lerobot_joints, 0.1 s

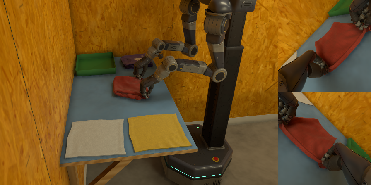R joints -23 -3 -5 108 -10 -65 15, 420 -50 819, 6 2 -100, 97 23 6, 0, tips 10 46 123, 18 54 126, 2 56 125, -12 48 122, -28 50 109. L joints 44 -11 -39 112 7 -67 -22, 417 166 817, 4 -1 -100, -97 23 -4, 0, tips 15 -40 126, 21 -53 127, 5 -53 125, -13 -47 122, -27 -49 109. Torso joints 601. Base. Camera 641 1411 1564, -12 -86 -50, -99 15 -1
{"right_j1.pos": -22.9, "right_j2.pos": -3.0, "right_j3.pos": -4.6, "right_j4.pos": 107.8, "right_j5.pos": -10.4, "right_j6.pos": -65.4, "right_j7.pos": 15.3, "right_grip.pos": 0, "right_thumb_x.pos": 10.2, "right_thumb_y.pos": 45.9, "right_thumb_z.pos": 122.9, "right_index_x.pos": 17.6, "right_index_y.pos": 54.2, "right_index_z.pos": 125.7, "right_middle_x.pos": 2.2, "right_middle_y.pos": 55.7, "right_middle_z.pos": 125.5, "right_ring_x.pos": -12.5, "right_ring_y.pos": 48.1, "right_ring_z.pos": 122.0, "right_little_x.pos": -28.1, "right_little_y.pos": 50.0, "right_little_z.pos": 109.4, "left_j1.pos": 44.4, "left_j2.pos": -11.5, "left_j3.pos": -38.8, "left_j4.pos": 112.5, "left_j5.pos": 7.1, "left_j6.pos": -66.7, "left_j7.pos": -22.5, "left_grip.pos": 0, "left_thumb_x.pos": 14.7, "left_thumb_y.pos": -40.2, "left_thumb_z.pos": 125.7, "left_index_x.pos": 20.5, "left_index_y.pos": -53.4, "left_index_z.pos": 126.5, "left_middle_x.pos": 4.8, "left_middle_y.pos": -52.8, "left_middle_z.pos": 125.2, "left_ring_x.pos": -12.7, "left_ring_y.pos": -46.9, "left_ring_z.pos": 121.7, "left_little_x.pos": -27.3, "left_little_y.pos": -48.8, "left_little_z.pos": 108.7, "t1.pos": 600.8, "forward.pos": 0.0, "left.pos": 0.0, "turn_left.pos": 0.0}

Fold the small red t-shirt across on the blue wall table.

{"right_j1.pos": -22.8, "right_j2.pos": -2.9, "right_j3.pos": -4.5, "right_j4.pos": 107.1, "right_j5.pos": -10.3, "right_j6.pos": -65.4, "right_j7.pos": 15.2, "right_grip.pos": 0, "right_thumb_x.pos": 18.5, "right_thumb_y.pos": 73.9, "right_thumb_z.pos": 108.1, "right_index_x.pos": 19.5, "right_index_y.pos": 36.3, "right_index_z.pos": 117.7, "right_middle_x.pos": 4.4, "right_middle_y.pos": 46.5, "right_middle_z.pos": 121.3, "right_ring_x.pos": -12.5, "right_ring_y.pos": 47.6, "right_ring_z.pos": 122.0, "right_little_x.pos": -28.0, "right_little_y.pos": 50.0, "right_little_z.pos": 109.4, "left_j1.pos": 37.1, "left_j2.pos": -10.3, "left_j3.pos": -32.8, "left_j4.pos": 112.0, "left_j5.pos": 7.5, "left_j6.pos": -66.6, "left_j7.pos": -20.5, "left_grip.pos": 0, "left_thumb_x.pos": 19.0, "left_thumb_y.pos": -77.7, "left_thumb_z.pos": 107.1, "left_index_x.pos": 19.3, "left_index_y.pos": -32.0, "left_index_z.pos": 117.0, "left_middle_x.pos": 5.0, "left_middle_y.pos": -43.4, "left_middle_z.pos": 120.3, "left_ring_x.pos": -12.7, "left_ring_y.pos": -47.7, "left_ring_z.pos": 121.6, "left_little_x.pos": -27.1, "left_little_y.pos": -48.7, "left_little_z.pos": 108.7, "t1.pos": 600.0, "forward.pos": 0.0, "left.pos": 0.1, "turn_left.pos": 0.0}
